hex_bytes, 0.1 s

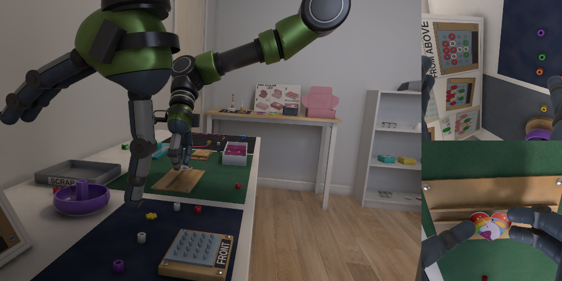R -68 202 690, 0 100 -1, 13 1 99, 32, tips 0 -25 129, 12 23 131, -12 25 131. L -133 72 291, -49 87 11, 85 50 -19, 126, tips 0 75 145, 12 -74 147, -12 -74 147. Base. Camera 233, 1 19 98, 100 -4 0

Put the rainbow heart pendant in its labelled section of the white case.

7BD8A97E27FF7FD872DD6800800800800800800800800800800800800800800800000800800800800800800800800800800800800
